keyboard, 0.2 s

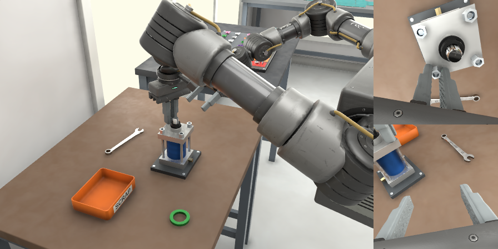R 34 558 1041, -69 50 -52, -60 0 80, 70. L -48 527 888, 0 100 0, -80 0 -60, 12. Base. Camera 658, 0 53 85, 100 0 0

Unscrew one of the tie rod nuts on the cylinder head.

L> x12
